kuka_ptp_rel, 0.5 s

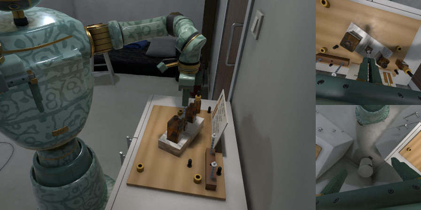R joints 137 37 -94 115 -95 115 -140, 391 -131 313, 0 0 -100, 0 100 0, 110. L joints 117 70 -99 112 135 -114 118, 455 355 174, 0 0 -100, -63 78 0, 5. Torso joints 253. Base. Camera 881 -142 600, -62 54 -56, 66 76 0

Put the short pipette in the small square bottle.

R: PTP_REL {A1 -0.03, A2 -0.01, A3 -0.04, A4 -0.07, A5 -0.02, A6 -0.01, A7 -0.07}
L: PTP_REL {A1 -2.27, A2 0.11, A3 -0.03, A4 0.20, A5 -2.82, A6 2.47, A7 -1.28}
L: GRIP(0.0)
